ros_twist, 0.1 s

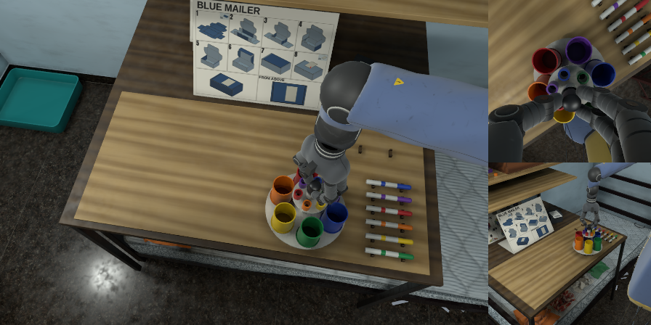R 608 -361 996, 0 0 -100, -77 -63 0, 16, tips 0 -20 177, 15 18 178, -15 19 178. Base. Camera 268 -207 1797, 44 1 -90, 0 -100 -1

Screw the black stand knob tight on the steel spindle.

twist: {linear: {x: 0.004, y: 0.004, z: 0.000}, angular: {x: 0.00, y: 0.01, z: -1.78}}
gripper: {position: 0.002}
thumb: {thumb_x: 0.000, thumb_y: 0.000, thumb_z: 0.000}
index: {index_x: 0.000, index_y: 0.000, index_z: 0.000}
middle: {middle_x: 0.000, middle_y: 0.000, middle_z: 0.000}
cmd_vel: {linear: {x: 0.000, y: 0.000}, angular: {z: 0.00}}
